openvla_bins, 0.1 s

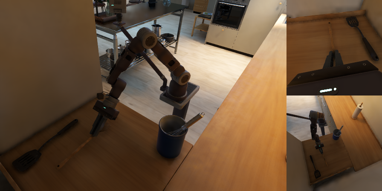R -229 175 844, -46 89 -1, -84 -43 33, 10. Camera 730, 5 -78 -62

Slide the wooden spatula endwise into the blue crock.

132 124 124 133 116 127 0
